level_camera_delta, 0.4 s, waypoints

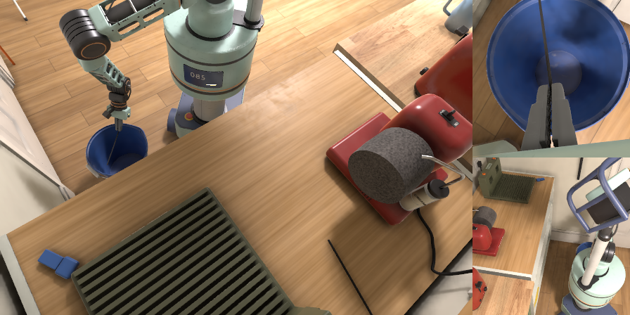R -416 1181 669, -13 85 -51, -97 -1 24, 2. Camera 1516, 9 90 43, 99 -10 0

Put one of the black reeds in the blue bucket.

R511597496556502493498
